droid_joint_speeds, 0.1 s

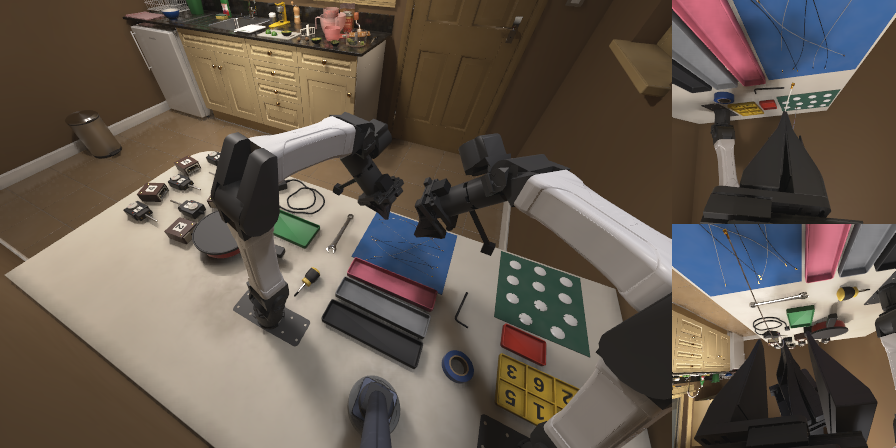R joints 40 17 78 53 59 -43, 358 36 177, 1 69 -73, -100 -2 -4, 46. L joints 16 4 96 67 49 -89, 368 132 160, -1 -68 -74, 94 -25 22, 0. Camera -90 36 641, 59 30 -75, 46 -89 0

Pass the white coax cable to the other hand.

[0.00, 0.10, -0.13, 0.00, -0.03, 0.01, 0.39, 0.00, 0.00, 0.00, 0.00, 0.00, 0.00, 1.00]
